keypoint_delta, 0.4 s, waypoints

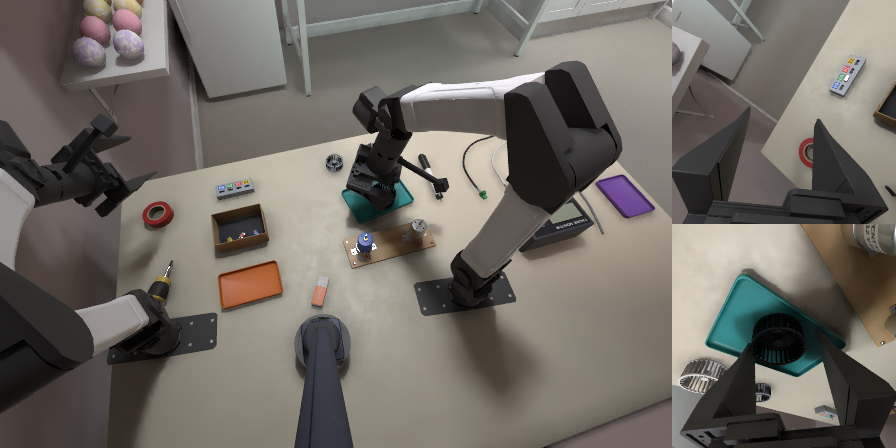R 112 599 420, -21 98 3, -27 -3 -96, 75. L -376 453 405, 20 64 74, 54 56 -63, 75. Camera 628, 0 87 50, 100 0 0

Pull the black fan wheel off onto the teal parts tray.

R515436498498498503497500503 L500500500
